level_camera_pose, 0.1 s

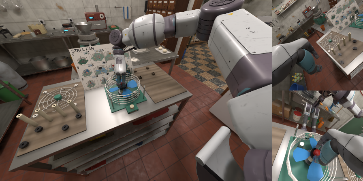R -85 382 462, -2 100 0, -2 0 -100, 33, tips 22 30 152, 29 84 154, 5 84 154. L -620 213 68, 0 100 1, 19 1 -98, 18, tips 21 -31 153, 23 -84 155, 9 -54 93. Base. Head -33 45. Camera 496, 0 70 71, 100 0 0
R479596366498600500498500400033t500500500i500500500m500500500 L345553267500600501519501402018t500500500i500500500m500500500 B500500500 E500500

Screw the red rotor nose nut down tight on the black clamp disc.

R479596366499600500538500407034t499500500i501501500m500502500
